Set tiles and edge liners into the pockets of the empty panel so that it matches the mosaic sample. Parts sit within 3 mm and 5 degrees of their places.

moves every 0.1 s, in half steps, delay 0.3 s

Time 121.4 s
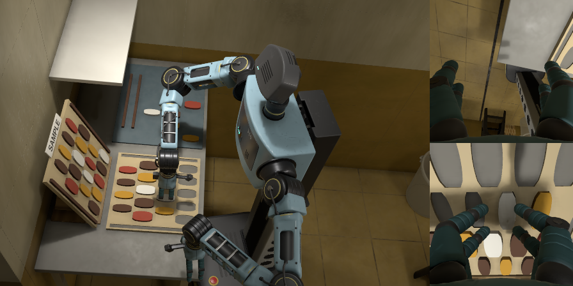C554 R497895475500600500497500400034t519475631i519525631m481525631r481475631e501821550 L519867394500600500482500598112t519566631i519434631m481434631r481566631e578799346

R527500645e559450618
R525500646
R527500645
R527500645
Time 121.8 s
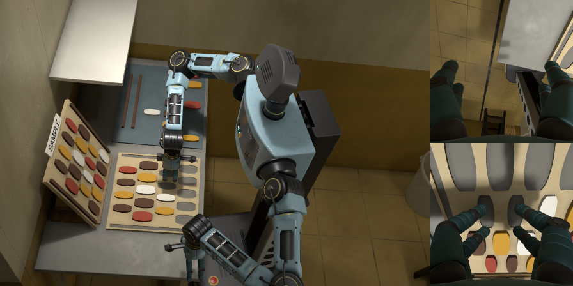C554 R500894496500600499497499400034t519475631i519525631m481525631r481475631e508815569 L519866394500600500482500598112t519566631i519434631m481434631r481566631e578800346

R527500645
R527500645
R527500645
R526498643
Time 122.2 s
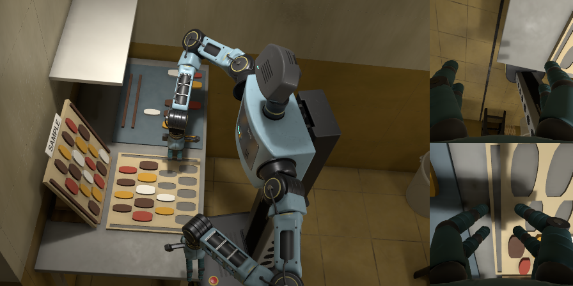C554 R504894520500600499497499400034t519475631i519525631m481525631r481475631e523805586 L519866394500600500482500598112t519566631i519434631m481434631r481566631e578800346

R526498643
R526498643
R527498645
R527500645
